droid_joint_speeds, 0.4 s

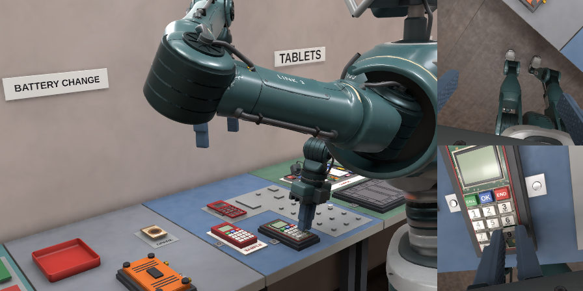R joints 63 63 -105 133 -134 64 -73, 290 -203 864, 13 11 -99, -43 -89 -16, 13. L joints 117 55 -86 123 118 -103 72, 327 202 1211, -1 0 -100, 0 -100 0, 110. Torso joints 478. Base. Camera -45 920 1401, 45 -86 -26, -89 -45 -4

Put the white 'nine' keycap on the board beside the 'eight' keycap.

[-0.02, -0.01, 0.00, -0.02, -0.02, -0.01, 0.00, 0.91, 0.00, 0.00, 0.00, 0.00, 0.00, 0.00, 0.00, 0.00, 0.000, 0.000, 0.000, 0.000]
